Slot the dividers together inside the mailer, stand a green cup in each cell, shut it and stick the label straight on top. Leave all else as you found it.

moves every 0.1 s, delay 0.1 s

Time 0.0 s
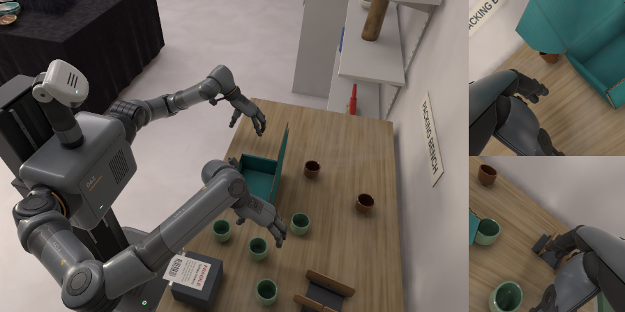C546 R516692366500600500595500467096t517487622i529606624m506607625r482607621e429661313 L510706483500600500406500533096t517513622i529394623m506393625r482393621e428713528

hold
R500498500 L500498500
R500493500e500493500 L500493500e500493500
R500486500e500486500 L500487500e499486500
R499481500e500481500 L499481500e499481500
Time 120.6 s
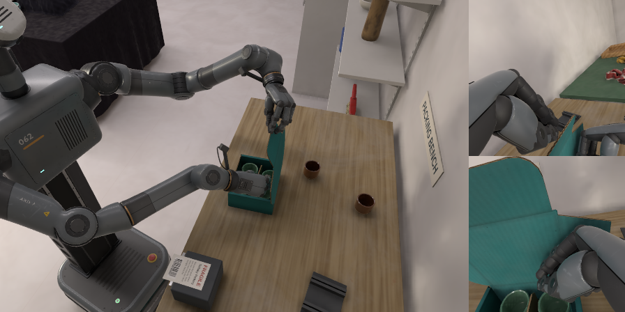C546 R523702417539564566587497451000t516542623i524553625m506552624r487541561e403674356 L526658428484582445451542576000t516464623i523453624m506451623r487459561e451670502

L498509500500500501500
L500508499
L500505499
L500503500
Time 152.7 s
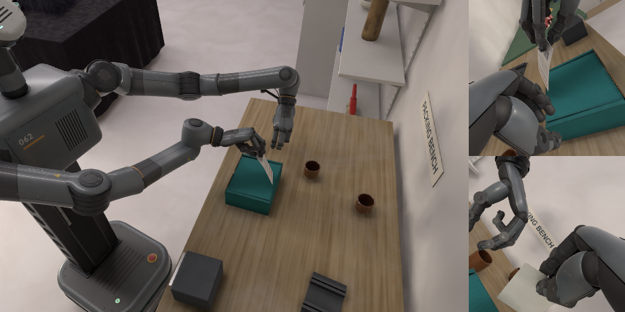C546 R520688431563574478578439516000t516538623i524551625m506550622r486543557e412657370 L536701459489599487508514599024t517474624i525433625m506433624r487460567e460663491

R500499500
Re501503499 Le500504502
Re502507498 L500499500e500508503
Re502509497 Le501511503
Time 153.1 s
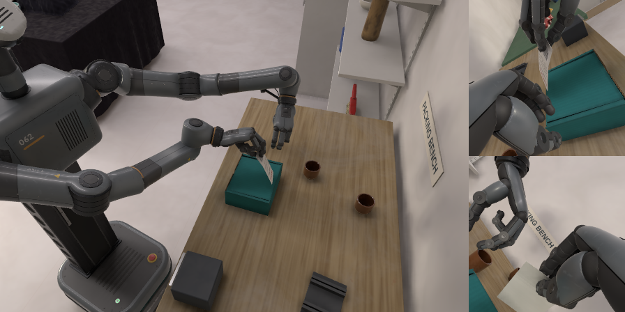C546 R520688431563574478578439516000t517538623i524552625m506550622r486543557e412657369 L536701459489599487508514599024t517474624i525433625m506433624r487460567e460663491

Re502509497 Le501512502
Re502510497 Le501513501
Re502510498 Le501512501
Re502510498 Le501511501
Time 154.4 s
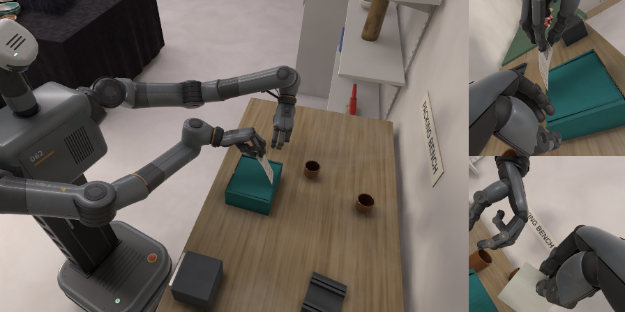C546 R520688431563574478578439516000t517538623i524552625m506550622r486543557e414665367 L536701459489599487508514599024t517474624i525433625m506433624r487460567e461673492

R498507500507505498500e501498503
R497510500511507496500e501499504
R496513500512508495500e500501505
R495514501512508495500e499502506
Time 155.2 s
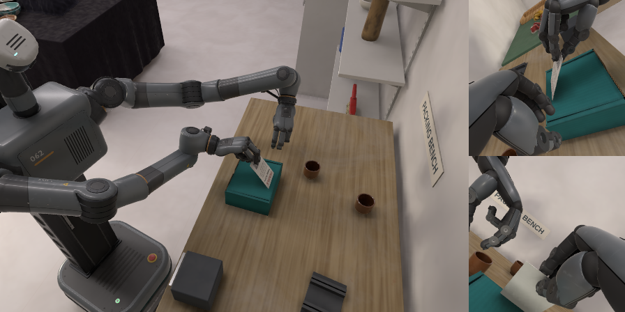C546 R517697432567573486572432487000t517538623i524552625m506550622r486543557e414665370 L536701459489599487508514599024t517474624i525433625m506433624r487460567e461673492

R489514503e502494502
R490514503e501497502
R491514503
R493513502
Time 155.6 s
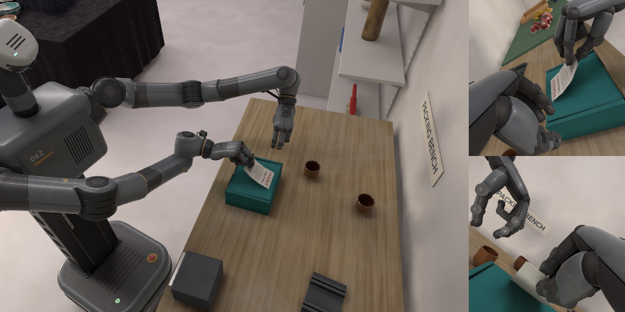C546 R512703434567573486572432487000t517538623i524552625m506550622r486543557e414663370 L536701459489599487508514599024t517474624i525433625m506433624r487460567e461673492

R495509502
R497505501
R498502501
hold
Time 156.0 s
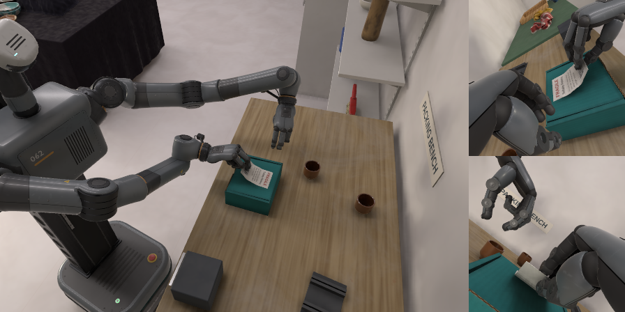C546 R510707435567573486572432486000t517538623i524552625m506550622r486543557e414665371 L536701459489599487508514599024t517474624i525433625m506433624r487460567e461673492

hold
hold
L498501494499500500500
L496502488498500500500
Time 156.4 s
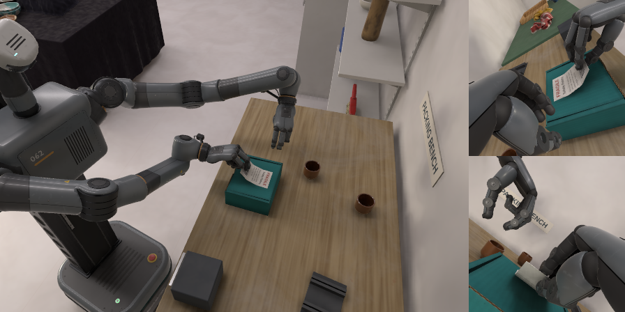C546 R509707435567573486572432487000t517538623i524552625m506550622r486543557e414665371 L536701459489599487508514599024t517474624i525433625m506433624r487460567e461673492

L493504478497500500500
L490505469495501501500
L488507460494501501500
L487508454493501500500
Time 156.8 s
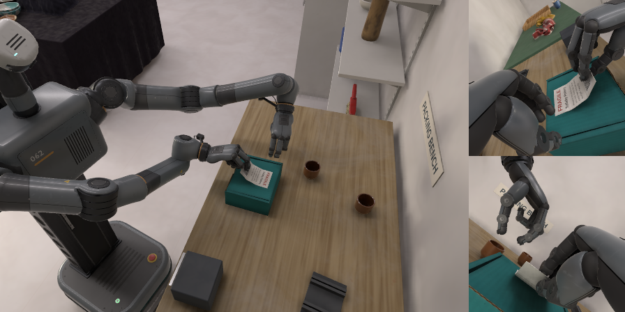C546 R509707435567573486572432487000t517538623i524552625m506550622r486543557e414665371 L533703448488598482508519598024t517474624i525433625m506433624r487460567e460678492

L486509455493500500500
L487509460494500500500
L489510468496500500500
L492511476497500501500
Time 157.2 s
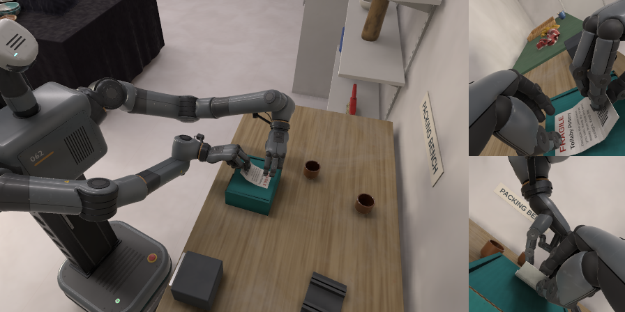C546 R509707435567573486572432487000t517538623i524552625m506550622r486543557e414665371 L527707429488596473509528596024t517473624i525433625m506433624r487460567e457687489

L495512484
L496511491
L498509496
L499507499
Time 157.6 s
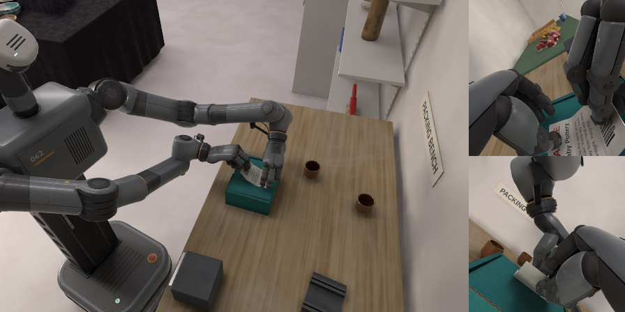C546 R509707435567573486572432487000t516538623i524552625m506550622r486543557e414665371 L525711423487595471508530595024t517473624i525433625m506433624r487460567e455691486

L499508499
L500509499500501500500
Rt501508498i500496499m500496498
Rt501509497i500495498
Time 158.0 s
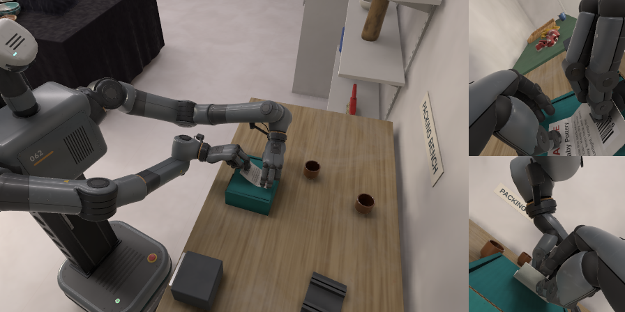C546 R509707435567573486572432487000t516537623i524552625m506550622r486543557e414665371 L525712424488595472509529595023t518472623i525433625m506433624r487460567e455691486

Rt501510497m500495497 Lt499503501
hold
Rt501507498i500496499m500496498 Lt498503501
Rt500502500i500498500m500499500 L499507498t498504501
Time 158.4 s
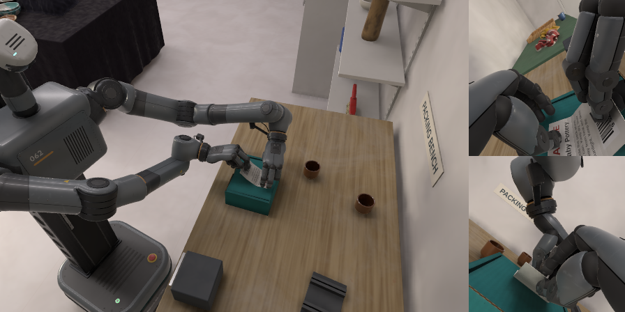C546 R509707435567573486572432487000t516538623i524552625m506550622r486543557e414665371 L525712424488595472509529595023t518472623i525433625m506433624r487460567e455691486

Rt500499500i500501500m500501500
R501500500t500499500m500502500 L500507499
Rt500498500i500503500m500502500 L500507499
Rt500498499i501508501m500503500
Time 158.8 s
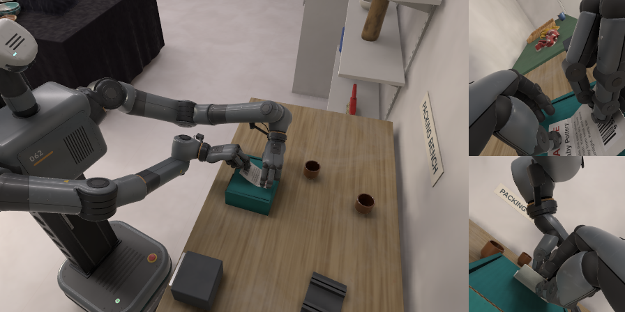C546 R509707435567573486572432487000t516535623i524550625m506551622r486543557e414665371 L525712424488595472509529595024t517473623i525433625m506433624r487460567e455691486

R500501500t500495500i501511500m500507501r500499502 Lt498504501
R499501501t501493500i501515500m500509502r500499505
R497500501t501493500i501511500m500508502r500497507
R496500501t501494500i500505499m500505501r500498507
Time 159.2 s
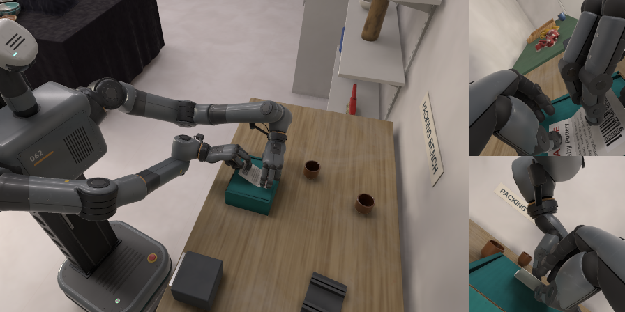C546 R509707435567573486572432487014t516529623i525561625m506559623r487542560e414665371 L525711423487595472509529595024t517473624i525433625m506433624r487460567e455691486

R495500502
R495501503i500498499m500502500r500500503
R495501503 Lt497507501
R493501504 L500506502
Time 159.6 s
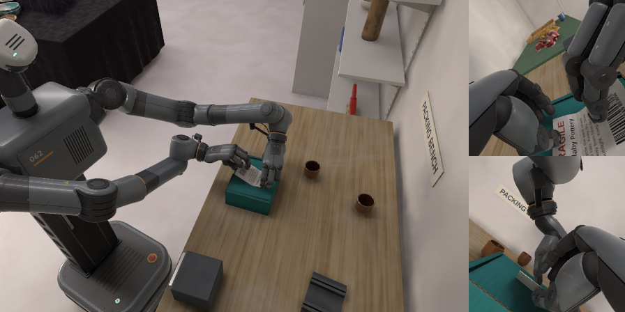C546 R507707436567573486572432487022t517525623i525563625m506563624r487540566e414666370 L525712423487595472509529595022t517471623i525433625m506433624r487460567e455691486

R491501504t501500500 Lt497508501
R488500506t501501500 Lt497509501
R486500505 Lt497510501
R485500504t500501500
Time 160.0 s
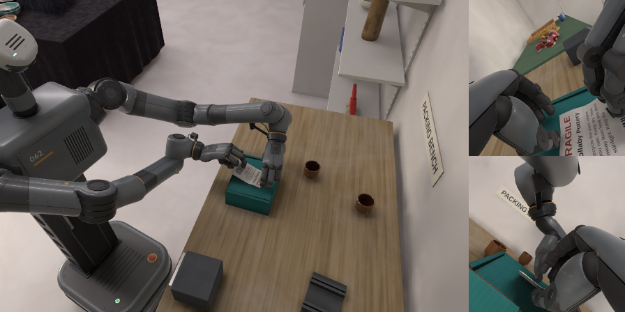C546 R503708437567573486572432487021t517526623i525563625m506563624r487540566e414666370 L525712423487595472509530595022t516472623i525433625m506433624r487460567e455691486

R486499500t500501500e501497495 L500506500t499508501
R485497493t499502500e501495487 Lt499509501
R484495484e500494477
R483492474e499493469
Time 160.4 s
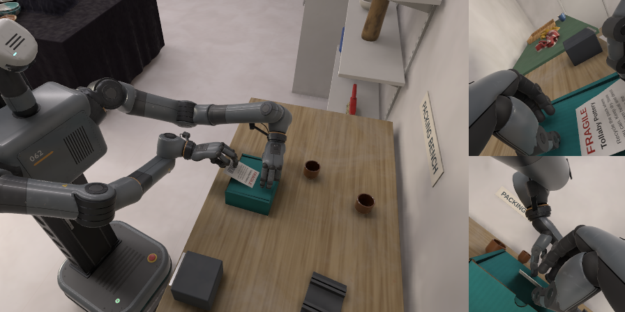C546 R496706436567573486572432487020t517527623i525563625m506563624r487540566e414665366 L525712423487595471509530595023t516472623i525433625m506433624r487460567e455691486

R483489466e496491461 Lt500509501
R482488461e493490457
R482488459e491489459 Lt500509501
R484489463e489490463 L500506501t500509502
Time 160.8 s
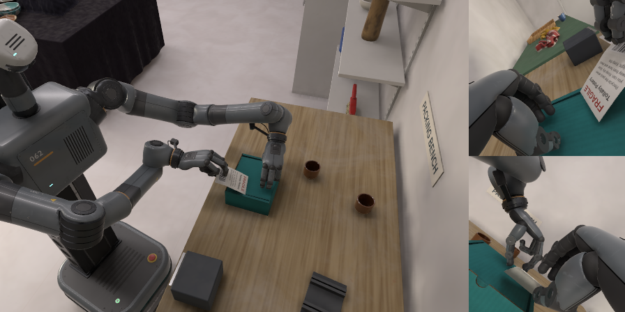C546 R487701421567573486572432487019t517528623i525563625m506563624r487540566e412661350 L525712423487595471509530595024t516473623i525433625m506433624r487460567e455691486

R487490469e489490469
R492493479
R496496487
R499499494
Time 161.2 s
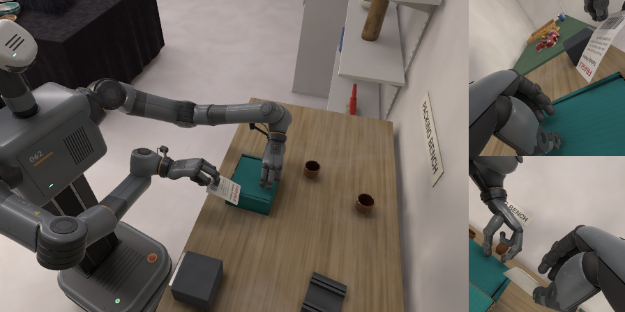C546 R482697410567573486572432487019t517528623i525563625m506563624r487540566e408657337 L525712423488595472509530595024t516473624i525433625m506433624r487460567e455691486

hold
hold
Lt500509501
hold
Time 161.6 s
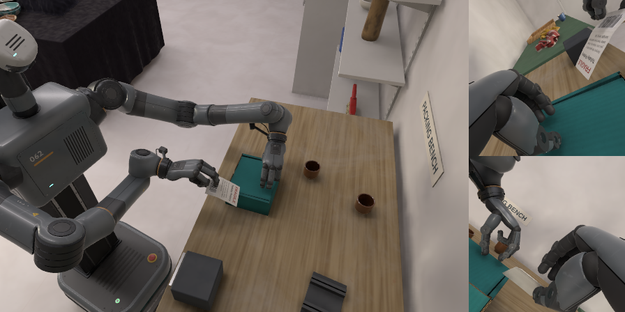C546 R481697409567573486572432487019t517528623i525563625m506563624r487540566e407657335 L525712423488595472509530595024t517473624i525433625m506433624r487460567e455691486

hold
R502502501
hold
R501501500
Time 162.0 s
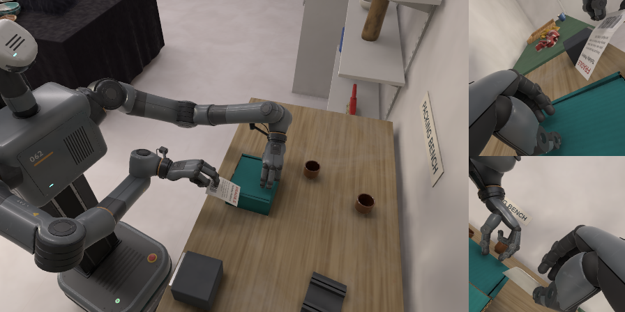C546 R482697409567573486572432487019t517528623i525563625m506563624r487540566e407657335 L525712423488595472509530595024t517473623i525433625m506433624r487460567e455691486

Lt500510502
hold
hold
L500505502
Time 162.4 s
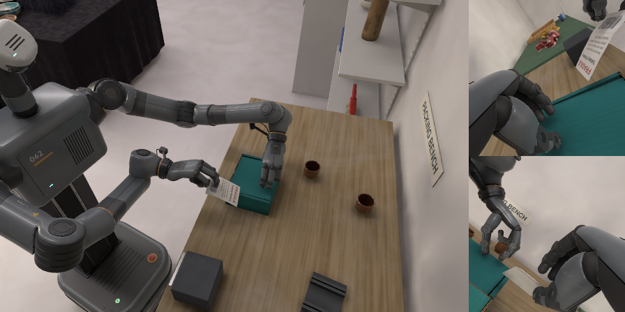C546 R482697409567573486572432487019t517528623i525563625m506563624r487540566e407657335 L525712423488595471509530595024t517473624i525433625m506433624r487460567e455691486

L500503502
R502500500500501500500 L501498503501500500500
R503499500500501501500 L503493505502501500500t500509501
R506497500500502501500t500499500 L506489509505504498500
R508495499500503502500 L510488514508506496500t500495499
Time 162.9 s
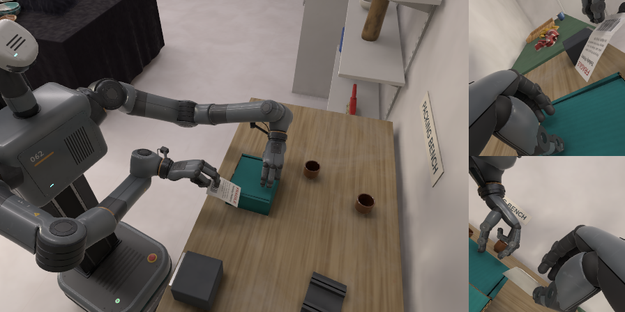C546 R482697409566573485572432486019t517528623i525563625m506563624r487540566e407657336 L526710424487595473510528595032t517481625i525433625m506433624r487460567e456690486

R510494499500503502500t500499501 L513491518511508494500t500492498
R513493499500504502500 L515493523513510493500
R515493499499504502500e504495508 L516494524514510493500t500496499
R515494499499504503500e505494510 L517495525515510492500t500498500
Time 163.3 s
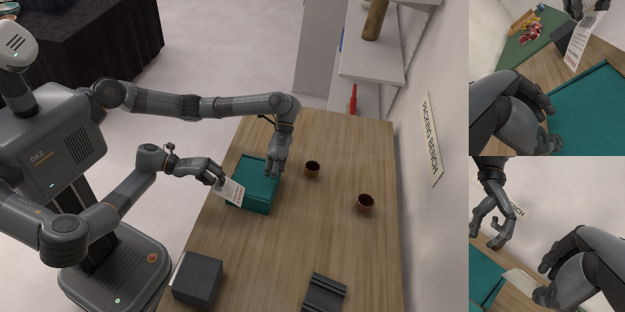C546 R487695408563575482573434482020t517527624i525563625m506563624r487540566e408657338 L531707432493599489523512596026t517475624i525433625m506433624r487460567e462681484

R515495498500505503500t501501499e505497511 L516496523515510493500
R516497498500506503500e505498512 L514496520513509494500
R519498498500506503500 L510496515509507495500
R520500498500506504500 L506498510506504497500
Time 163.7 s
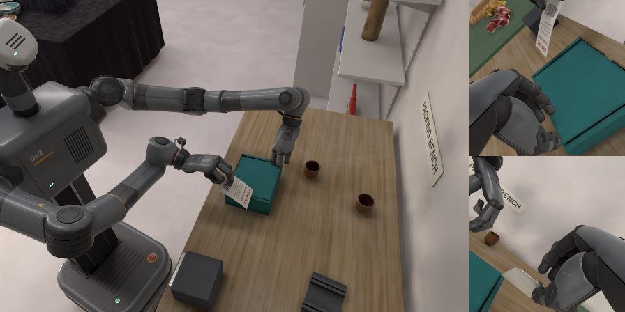C546 R494693407558578477575437477019t517528624i525563625m506563624r487540566e411655343 L538705442503599510537490592024t517474624i525433625m506433624r487460567e466671480

R520500498499506504500 L503499505504502498500
R519500498499506503500 L501499501
R520500498500506503500t499500500
R520500498500506503500 L500500500
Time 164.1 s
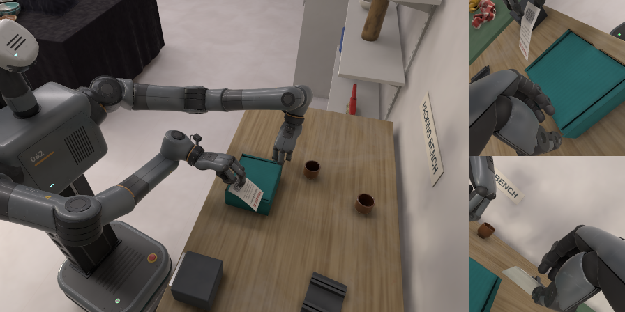C546 R502693406551581471576442471019t517528623i525563625m506563624r487540566e413656350 L540704445507598516541483590024t517473624i525433625m506433624r487460567e467669479

R518500498499506503500
R516500498499505503500e504497520
R512500499500504502500e502496515
R507499499500502501500e501494508
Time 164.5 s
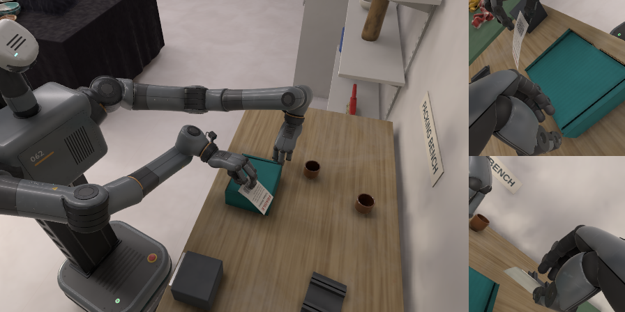C546 R510694405544583466576445464019t517528623i525563625m506563624r487540566e415656359 L540704445507598516541483590024t517473624i525433625m506433624r487460567e467669479

R503500499e502495505
hold
R500500500
hold
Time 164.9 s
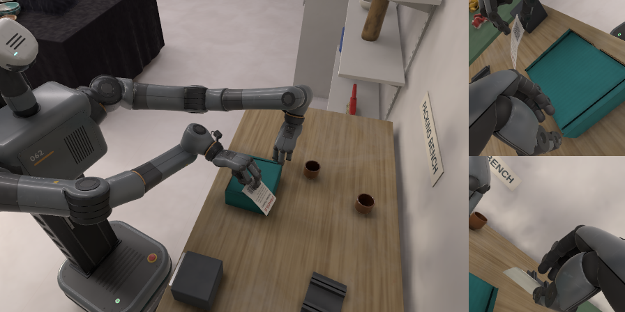C546 R513693405542584465576446463019t517528623i525563625m506563624r487540566e415654362 L540704445507598516540483590024t517473624i525433625m506433624r487460567e467669479

hold
hold
R499499500
Rt500500501
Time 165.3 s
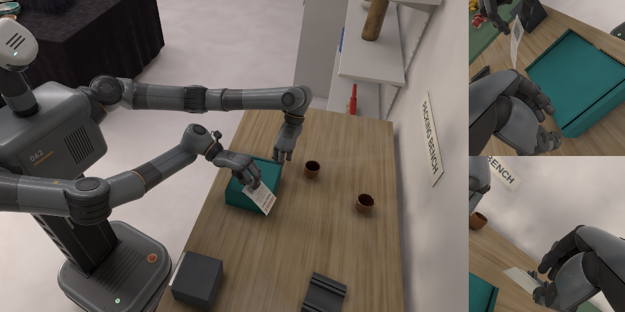C546 R513694405543584465576446463019t517528623i525563625m506563624r487540566e415654361 L540705445507598516541483590024t517473624i525433625m506433624r487460567e467669479

R499499500
hold
Rt501500500
hold
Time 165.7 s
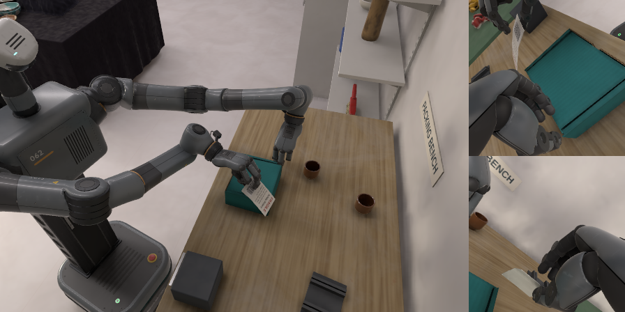C546 R512693405543584465576446463019t516528624i525563625m506563624r487540566e415654361 L540704445507598516541483590024t517473624i525433625m506433624r487460567e467669479

B500500502
B500500513
B500500531
L500500502 B500500548
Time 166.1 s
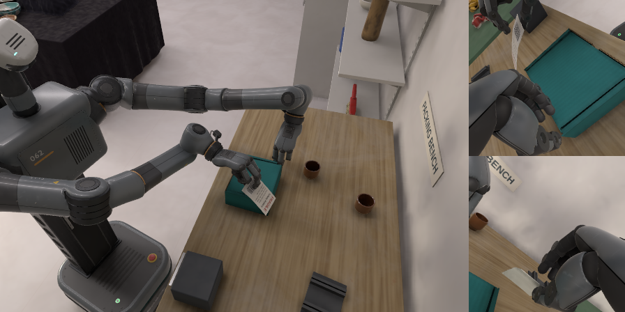C546 R513693406543584466576446464019t517528624i525563625m506563624r487540566e416654362 L540704447507598516540483590024t517473624i525433625m506433624r487460567e467669480

R500500504 L500500504 B500500554
Rt499499499 L499500504 B500500548
R499499500 L499500500 B500500532
R499499497
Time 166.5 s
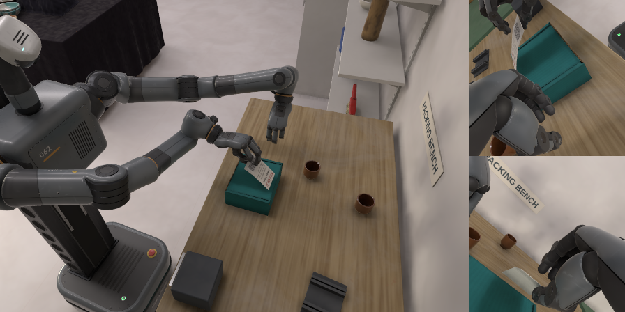C546 R514693431547584472581446475019t517527624i525563625m506563624r487540566e425654372 L535705476505599516526483595024t517473624i525433625m506433624r487460567e457669496

R500500495 L501498494
hold
R500500499 L500500499
Rt500501500
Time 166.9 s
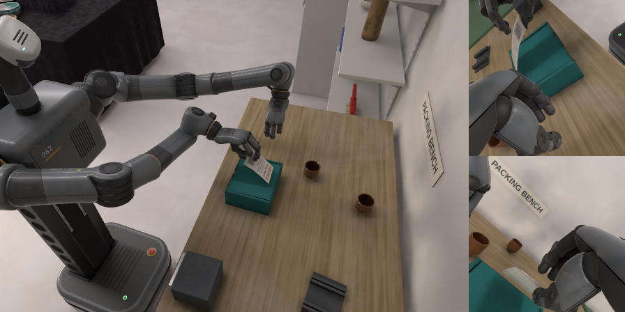C546 R514693433548584473581446477020t516527623i525563625m506563624r487540566e426654373 L535704477504598517524483595024t517473624i525433625m506433624r487460567e456669498

hold
Rt500501501
hold
hold
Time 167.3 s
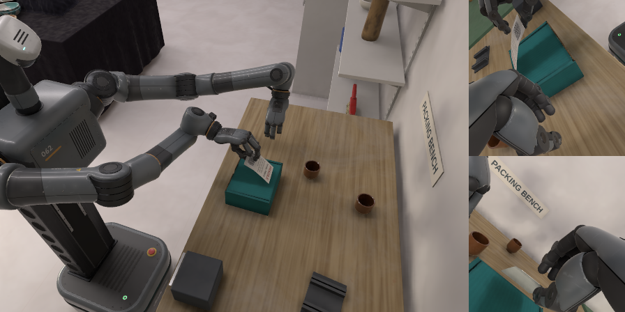C546 R514693433548584473581446477019t517527624i525563625m506563624r487540566e426654373 L534704478504598517524483595024t517473624i525433625m506433624r487460567e456669498

hold
hold
Lt512495500i501490501m500496502
Lt537479494i503470499m500484504r500500514
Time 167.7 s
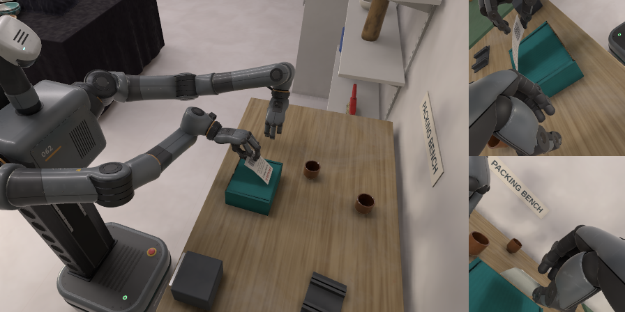C546 R514693433548584473581446477019t517528624i525563625m506563624r487540566e426654373 L534704478504598517524483595024t517473624i525433625m506433624r487460567e456669498

Lt549460480i506445488m500450500r499480543
Lt539446464i506442477m500426481r495432549
Lt505442457i505456475m500439478r492404520
Lt490460469i502479483m500465478r493421492
